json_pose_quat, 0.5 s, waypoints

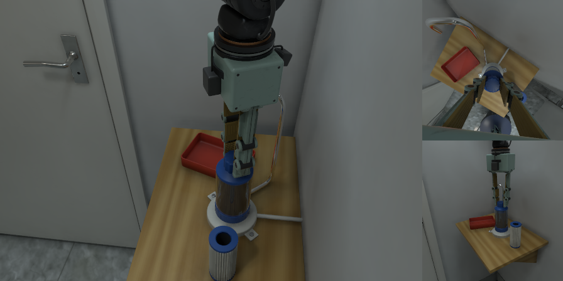R 800 575 199, 0 0 -100, 42 -91 0, 42. Camera 812 83 711, -9 72 -69, 99 12 0
{"arm": {"position": [0.800, 0.575, 0.199], "rotation": [0.001, 0.977, 0.215, 0.001], "gripper": 0.042}}

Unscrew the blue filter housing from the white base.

{"arm": {"position": [0.797, 0.578, 0.200], "rotation": [-0.001, 0.989, 0.147, 0.003], "gripper": 0.055}}
